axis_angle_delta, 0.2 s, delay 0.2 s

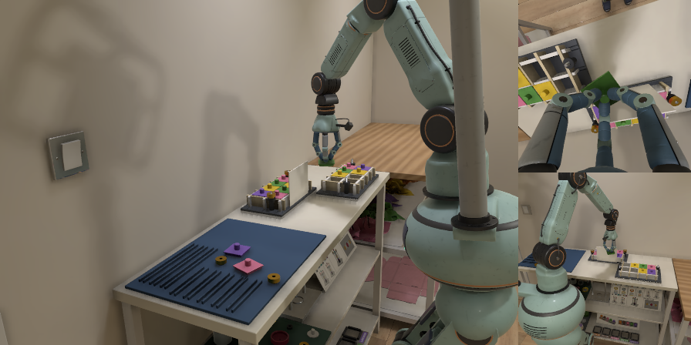R 388 -213 169, -1 0 -100, 70 71 0, 10, tips 0 -14 145, 12 6 146, -11 6 146. Base. Camera -110 1157 537, 47 -84 -28, -88 -48 -4

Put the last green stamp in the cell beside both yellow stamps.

position: -2.8 -10.0 -1.5; rotation: -0.07 0.01 -1.00 9.3; gripper: 0.0; thumb: 0.0 1.2 -0.7; index: -1.9 -1.0 -1.2; middle: 1.8 -1.0 -1.2
base: 0.0 0.0 0.0
